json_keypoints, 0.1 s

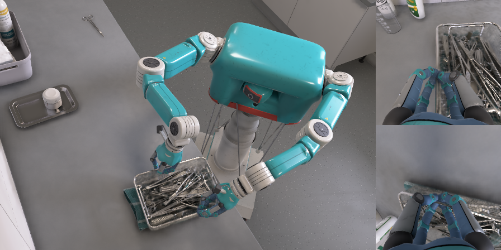R 605 -274 970, 21 -21 -96, 6 98 -20, 3, tips 0 -9 122, 6 0 123, 0 7 122, -6 0 122. L 701 -109 975, 47 -63 -62, -30 -78 56, 0, tips 0 1 120, 7 0 121, 0 -10 125, -5 0 122. Camera 1190 -159 2030, -60 -6 -80, -27 95 13
{"right": {"points": [579.3, -249.0, 1084.4, 603.8, -284.8, 972.0, 605.2, -262.5, 967.5], "thumb": [0.0, -8.7, 121.7], "index": [6.4, 0.0, 122.8], "middle": [0.0, 7.5, 122.5], "ring": [-6.1, 0.0, 122.0]}, "left": {"points": [644.2, -33.7, 1048.9, 698.0, -116.7, 980.2, 704.0, -101.2, 969.1], "thumb": [0.0, 1.2, 120.3], "index": [7.2, 0.0, 121.3], "middle": [0.0, -10.3, 124.9], "ring": [-5.4, 0.0, 122.0]}}

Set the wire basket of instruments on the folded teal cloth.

{"right": {"points": [578.6, -248.0, 1076.7, 603.0, -283.5, 964.2, 604.1, -263.9, 960.1], "thumb": [2.0, 14.3, 104.7], "index": [-30.6, 1.0, 84.8], "middle": [5.0, -27.5, 91.5], "ring": [22.9, 1.0, 98.0]}, "left": {"points": [643.4, -32.9, 1042.2, 697.2, -115.8, 973.5, 703.3, -100.3, 962.4], "thumb": [0.0, -20.4, 102.5], "index": [-24.8, 0.0, 92.2], "middle": [0.0, 29.7, 84.9], "ring": [28.5, 0.0, 89.3]}}
